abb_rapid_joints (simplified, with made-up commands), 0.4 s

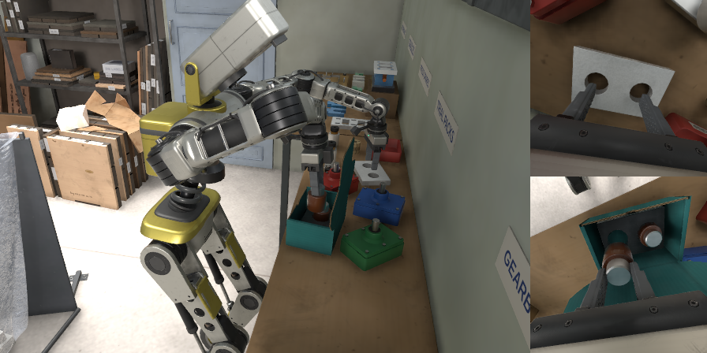R joints 123 12 -108 112 -71 71 -82, 348 6 174, 14 -1 -99, 9 100 0, 36. L joints 94 63 -106 72 -84 78 -153, 484 459 56, 0 0 -100, -32 95 0, 68. Torso joints 402. Base. Camera 465 -952 718, -23 85 -47, 96 27 1
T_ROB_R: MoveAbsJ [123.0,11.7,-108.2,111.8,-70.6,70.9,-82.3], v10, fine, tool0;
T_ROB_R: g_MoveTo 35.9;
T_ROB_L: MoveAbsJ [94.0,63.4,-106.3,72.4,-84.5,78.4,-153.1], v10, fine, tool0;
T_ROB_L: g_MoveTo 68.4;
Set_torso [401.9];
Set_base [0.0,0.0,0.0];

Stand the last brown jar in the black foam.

T_ROB_R: MoveAbsJ [121.5,11.1,-109.5,112.0,-72.5,69.5,-81.4], v40, fine, tool0;
T_ROB_R: g_MoveTo 0.0;
T_ROB_L: MoveAbsJ [94.0,63.3,-106.3,72.3,-84.5,78.4,-153.1], v10, fine, tool0;
